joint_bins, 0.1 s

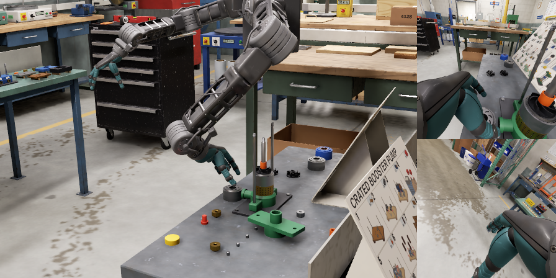R joints 67 44 -79 99 -139 67 -119, 612 -174 208, 0 0 -100, 100 0 0, 96, tips 15 -12 123, 21 106 124, 4 106 125, -13 107 122. L joints 4 85 -49 90 115 -86 -100, 160 500 69, -59 13 -80, 23 97 -1, 46, tips 15 -5 125, 15 -89 126, 6 -43 74, -10 -40 66. Torso joints 387. Base. Camera 277 2028 663, -3 -95 -30, -100 4 -2

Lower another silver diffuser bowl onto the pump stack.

128 128 128 128 128 128 128 255 128 128 128 128 128 128 128 128 128 128 128 128 129 126 128 127 127 128 130 123 128 128 128 128 128 128 128 128 128 128 128 128 128 128 128 128
